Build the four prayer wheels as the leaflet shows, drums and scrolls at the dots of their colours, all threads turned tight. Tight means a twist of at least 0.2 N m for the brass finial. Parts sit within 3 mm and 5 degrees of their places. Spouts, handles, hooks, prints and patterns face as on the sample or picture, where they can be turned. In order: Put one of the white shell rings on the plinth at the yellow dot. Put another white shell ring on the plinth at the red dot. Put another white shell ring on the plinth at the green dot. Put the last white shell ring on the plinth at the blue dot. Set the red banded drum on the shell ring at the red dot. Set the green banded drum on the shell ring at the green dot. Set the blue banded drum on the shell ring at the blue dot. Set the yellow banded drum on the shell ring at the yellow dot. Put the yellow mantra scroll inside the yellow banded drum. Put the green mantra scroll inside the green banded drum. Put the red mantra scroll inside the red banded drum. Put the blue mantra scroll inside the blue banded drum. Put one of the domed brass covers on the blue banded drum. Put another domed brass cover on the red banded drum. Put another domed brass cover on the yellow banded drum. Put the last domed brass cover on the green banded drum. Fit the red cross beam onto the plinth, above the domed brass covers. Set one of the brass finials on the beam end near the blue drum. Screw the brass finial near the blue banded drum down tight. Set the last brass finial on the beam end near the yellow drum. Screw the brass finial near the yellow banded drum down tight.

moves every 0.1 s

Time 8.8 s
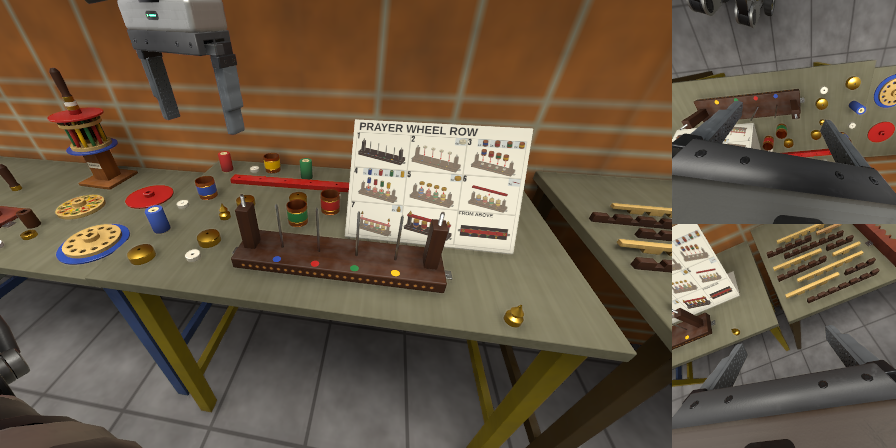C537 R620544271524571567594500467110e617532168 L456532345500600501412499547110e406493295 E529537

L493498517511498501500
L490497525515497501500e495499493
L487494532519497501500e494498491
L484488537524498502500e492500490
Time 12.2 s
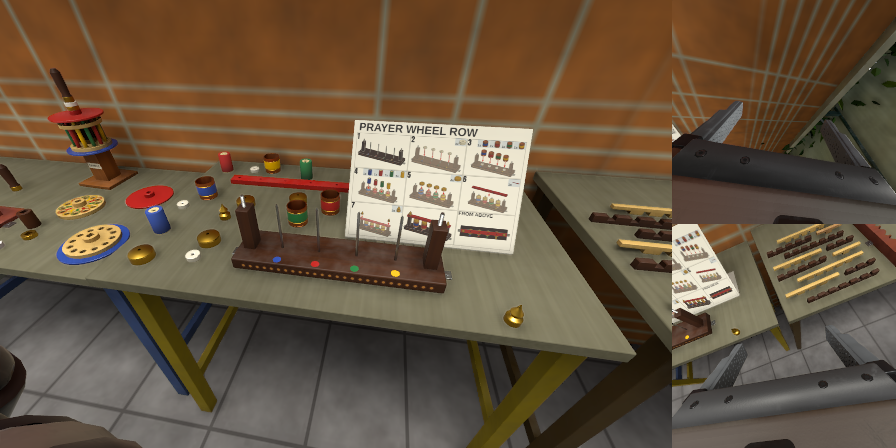C537 R620544271524571567594500467110e617532168 L456474371553473580489404475110e385509272 E529537

L522522478509511523500
L521530477509511526500e496508494
L520538478508511529500e495513497
L516546480507511531500e495513497
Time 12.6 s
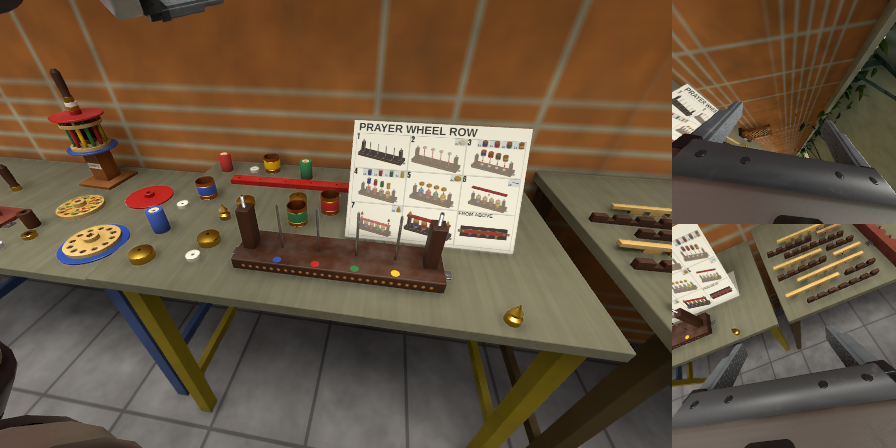C537 R620544271524571567594500467110e617532168 L465486362574488567520410461110e383513269 E529537

L510552481506510533500e496512497
L504556483506508534500e496513497
L497558487505506534500e496514498
L489557491504504534500e497512499
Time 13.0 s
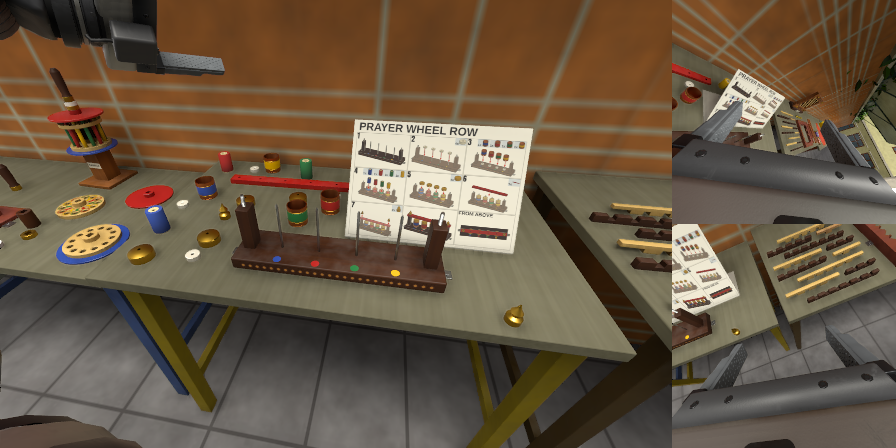C537 R620544271524571567594500467110e617532168 L467510354579522557555433450110e382518268 E529537

L482554494503502533500e497512498
L477550497502500531500e498511499
L475543500501499529500e498510501
L473536502501498526500e499508502
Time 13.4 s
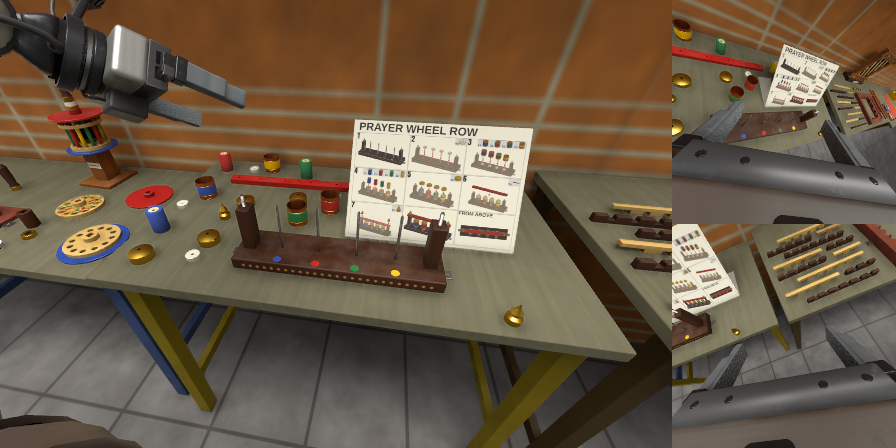C537 R620544271524571567594500467110e617532168 L458532352561554558578467447110e381523267 E529537

L473529502501497523500e499509502
L475522502501496519500e499508501
L479516502501496516500e499506501
L484511502501497512500e500504502
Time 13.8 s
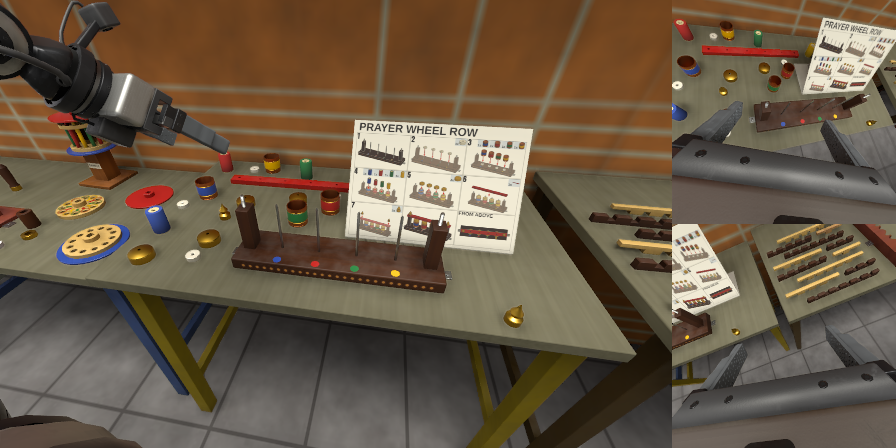C537 R620544271524571567594500467110e617532168 L447543353540568561587493451110e380526268 E529537

L489507501501498508500e500504501
L494503501
L498501500
L500500500
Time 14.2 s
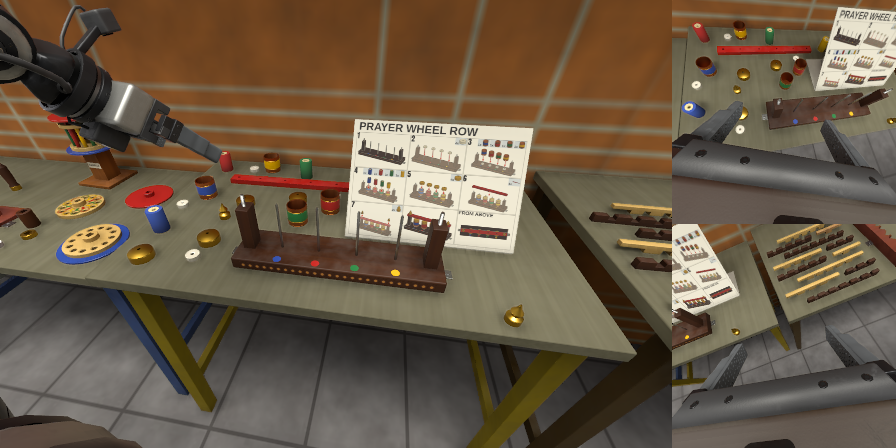C537 R620544271524571567594500467110e617532168 L444544354534570562588500453110e380527268 E529537

hold
hold
B500500501
B500500506
B500500513
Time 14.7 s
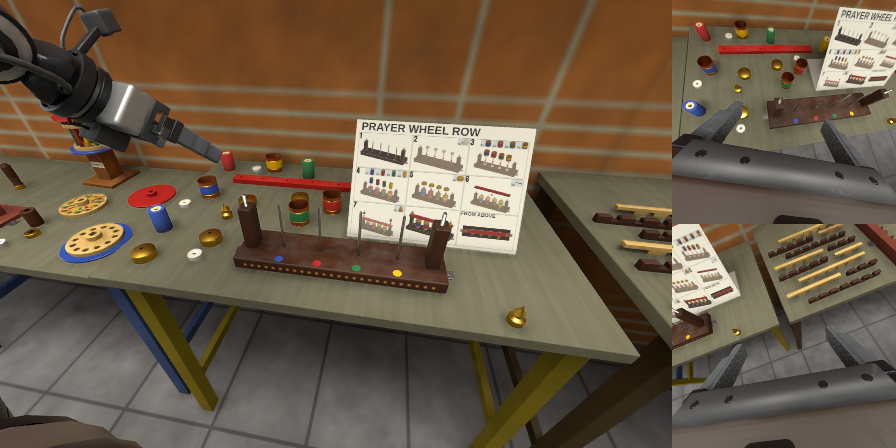C537 R620544271523571567595500467110e617532168 L444544353533571563588500453110e380527268 E529537

B500500521
L499500500 B500500529
R500500501 B500500536
B500500543
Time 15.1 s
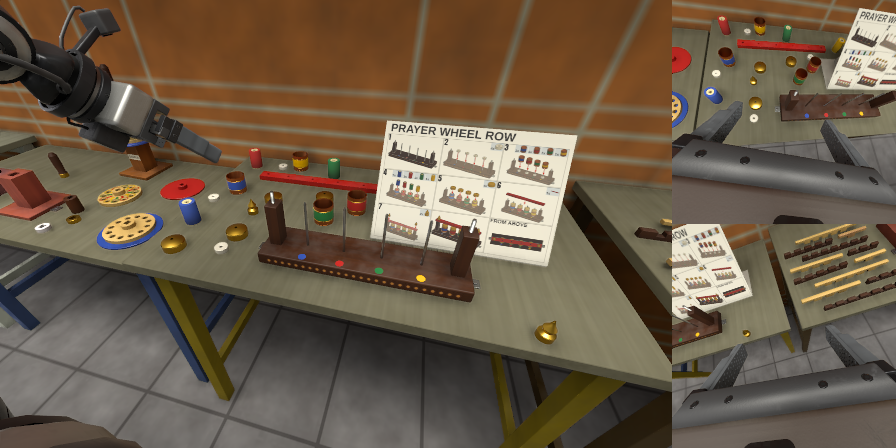C536 R616540272524571567594500467110e612528166 L440540355534570562588500452110e377523271 E529537

B500500549
L499500499 B500500555
R499500500 B500500561
B500500566
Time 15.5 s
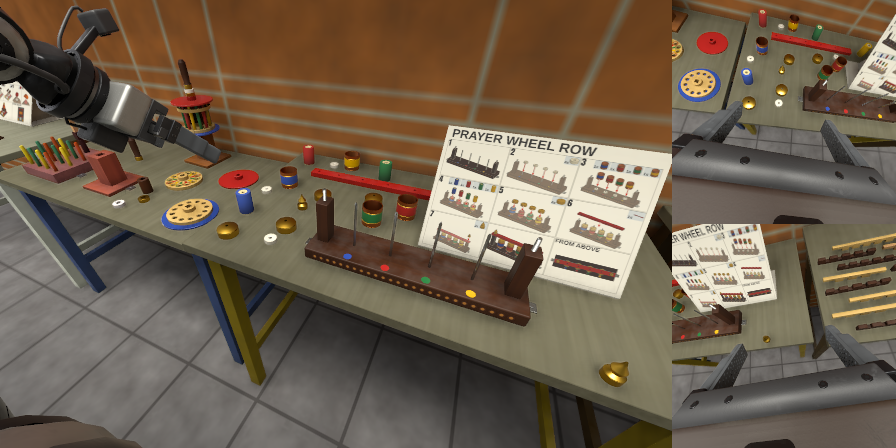C536 R618542275523571567595500468110e615530169 L441542355533570563588500453110e379525272 E529537

B500500571
B500500574
R500500501 L499500500500499501500 B500500577
B500500579
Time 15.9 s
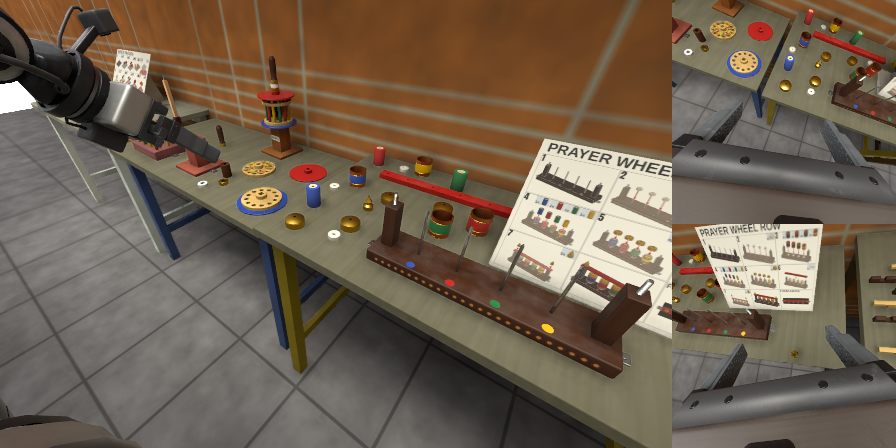C537 R619542276522571567595500469110e617530169 L440542354531571563589500455110e380525270 E529537

R500500500 L500500500500500500500 B500500581
B500500582
B500500583
B500500582
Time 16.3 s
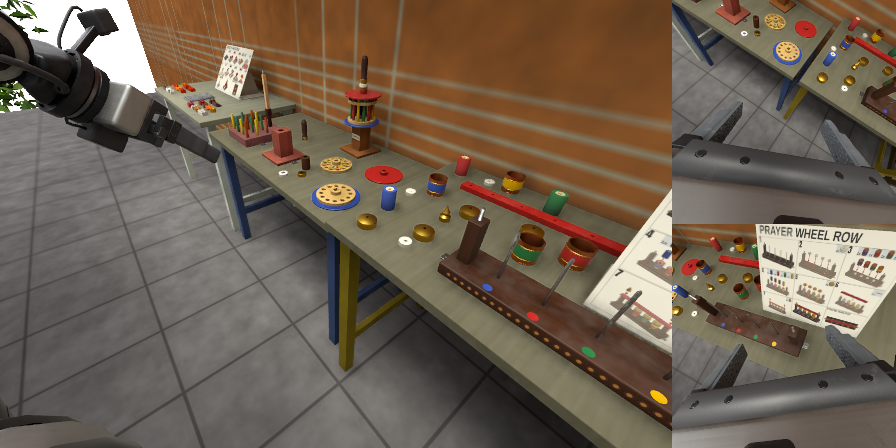C536 R618543278522571567595500469110e617531171 L440543355532571563589500455110e380526271 E529537

B500500580
B500500578
B500500575
B500500572
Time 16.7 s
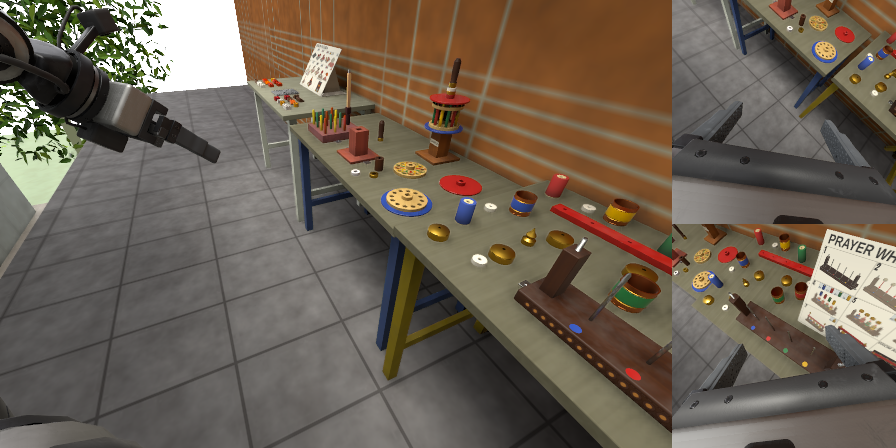C537 R618543275523571567595500469110e616531169 L440543354532570563589500455110e380526270 E529537

B500500567
B500500563
L501500500 B500500557
B500500552
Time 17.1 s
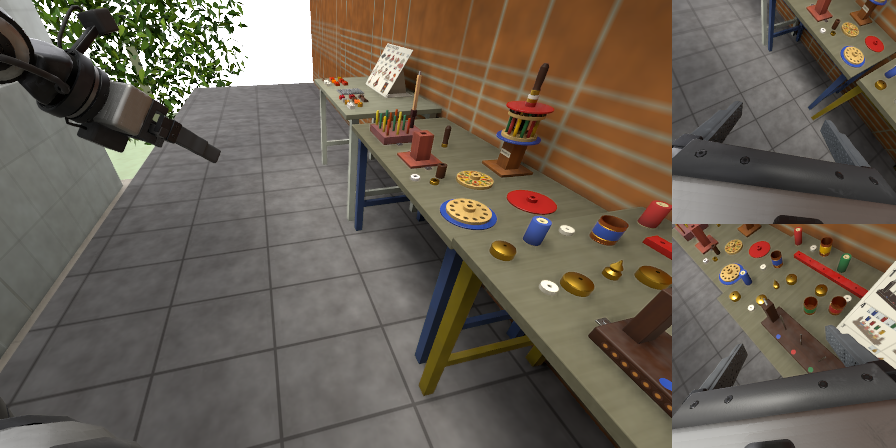C537 R618544274524571567594500467110e615532168 L442544355533570563588500453110e379527271 E529537

R500500499 B500500545
B500500538
B500500531
L501500501 B500500524
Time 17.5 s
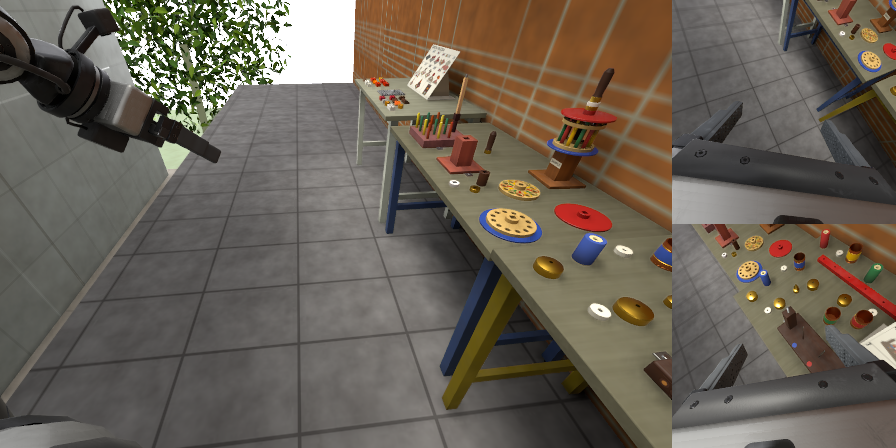C537 R622548274523571567595500467110e619536170 L445548355533571563589500454110e382531269 E529537

R501500499 B500500516
L501500500 B500500509
L501500500 B502500503
B509500500
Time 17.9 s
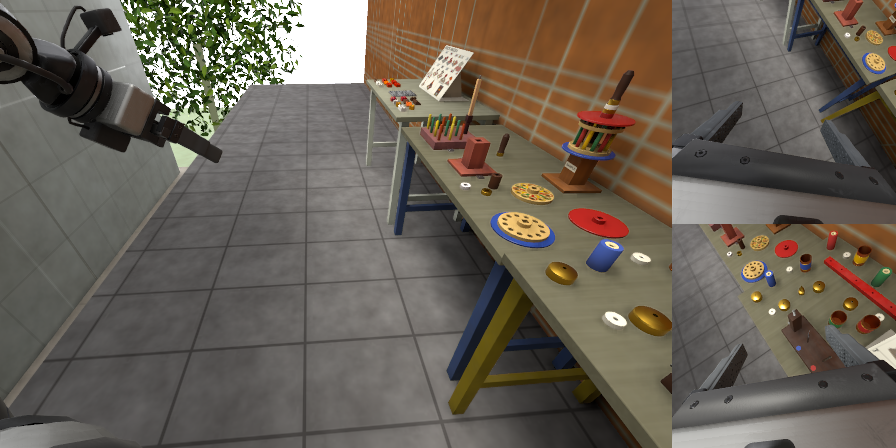C537 R623548272524571567594500466110e619536169 L447548356533570563588500453110e383531270 E529537

B519500499
B530500500
B539500501
B547500501
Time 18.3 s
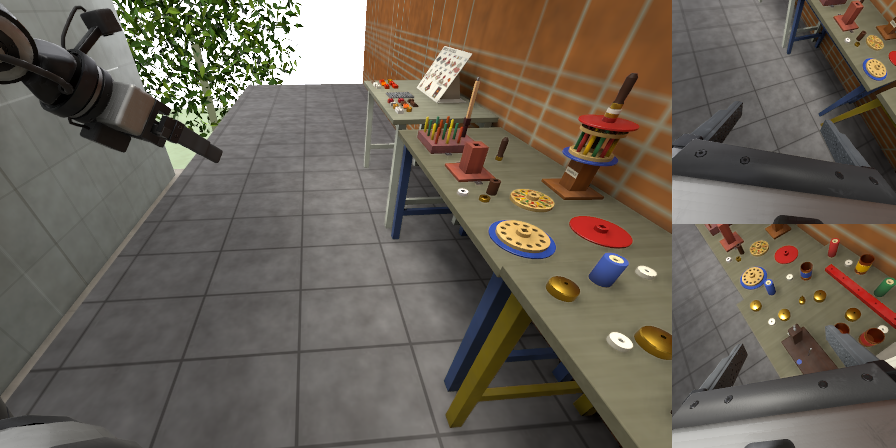C537 R621544274525571566594500466110e616532168 L446544359534570562588500452110e380527272 E529537

B553500500
B559500500
B563500501
B566500501
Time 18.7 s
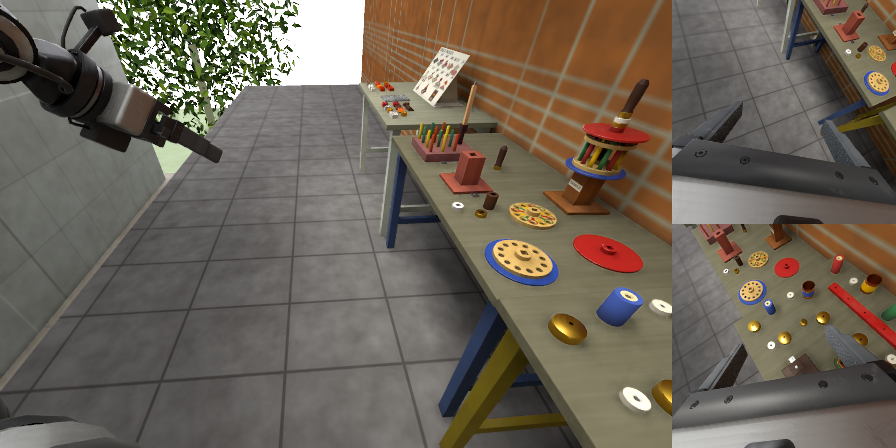C537 R622543275524571567594500466110e616531169 L446543359533571563588500453110e380526270 E529537

B567500501
B567500501
B565500501
B561500500
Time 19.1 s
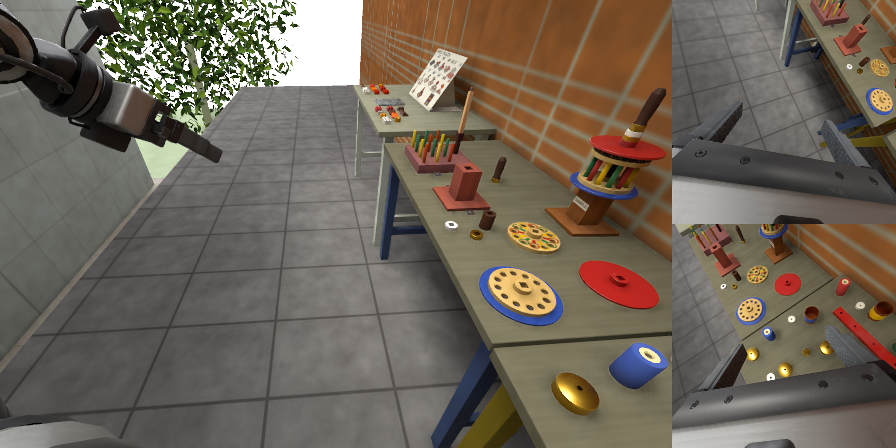C537 R619539272524571566594500466110e614527166 L444539357534571562588500452110e378522268 E529537

B557500500
B551500501
B543500501
B534500500
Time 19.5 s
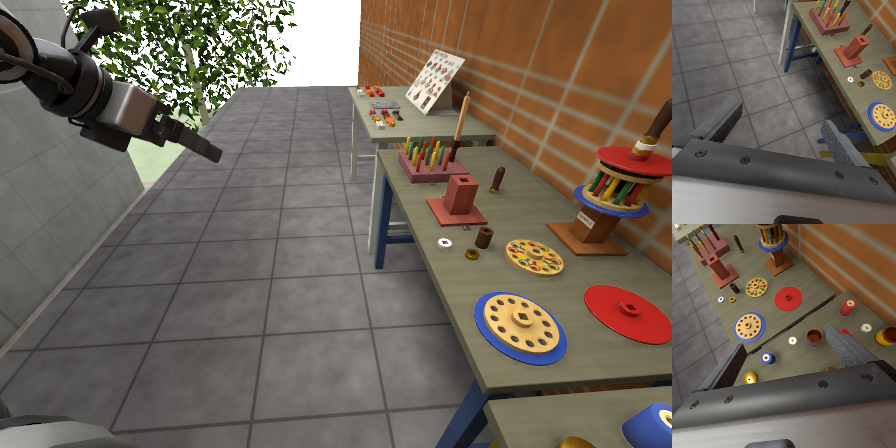C536 R620539270525571566594500465110e613527165 L446539356534571562587500451110e379522270 E529537

B525500500
B516500500
hold
B501500497
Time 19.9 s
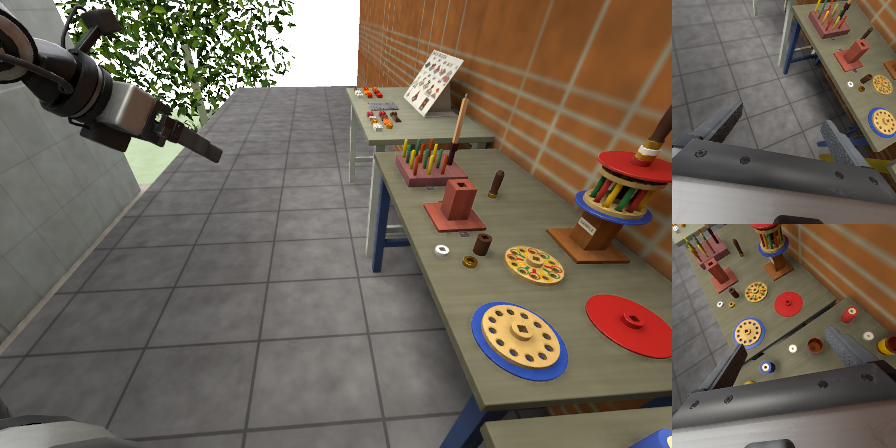C537 R620545272524571567594500467110e616532169 L444545355533571562588500453110e380528270 E529537

B499500492
B500500486
B501500480
B501500474
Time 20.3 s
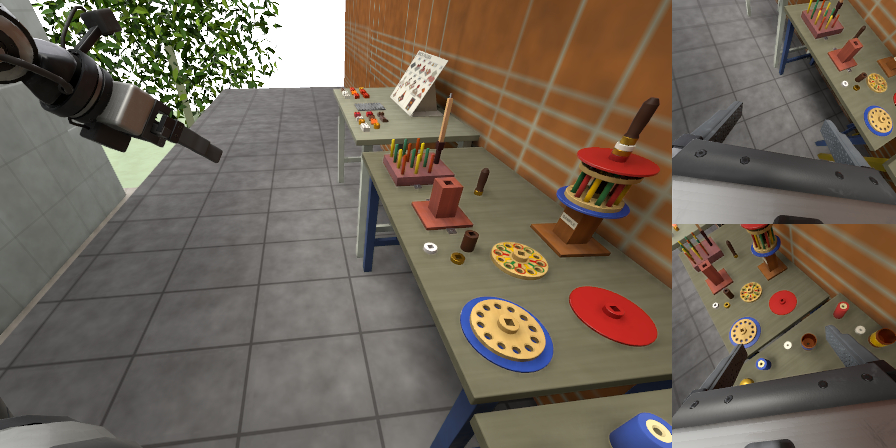C537 R621543270525571566594500465110e616531168 L447543356534571562587500451110e380526271 E529537

R500500499 L501500500 B500500469
L501500500500501500500 B500500464
B500500459
R501500500 B500500453
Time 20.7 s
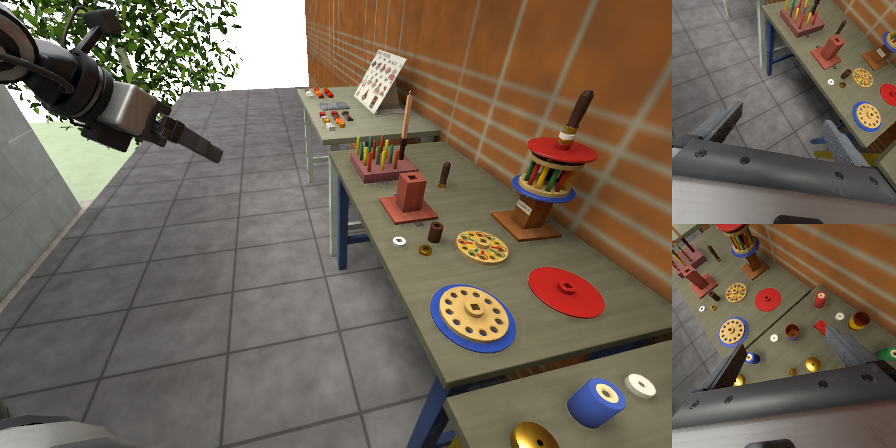C536 R622543268525571566593500465110e617531167 L448544356535571561587500450110e381526270 E529537

B500500449
R500500500500501501500 B500500444
R500500500 B500500440
R500500500500500500500 B500500436
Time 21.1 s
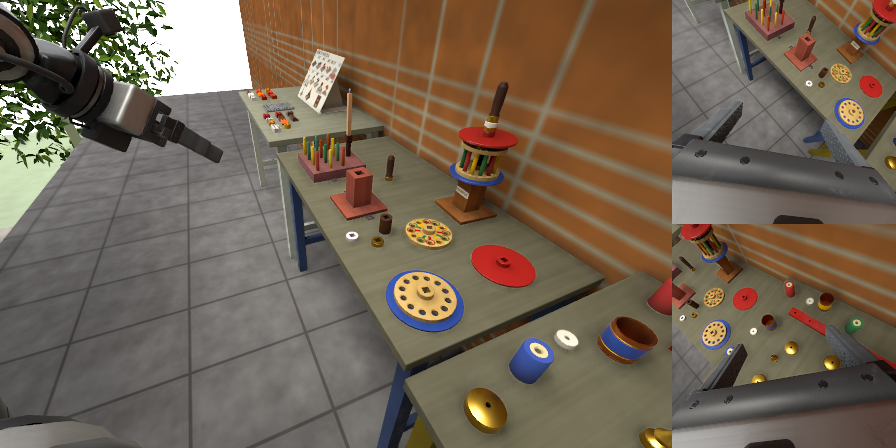C537 R622549270526571566593500463110e617537170 L449549359536571561586500450110e381532272 E529537

L501500500 B500500432
B500500429
B500500426
B500500424
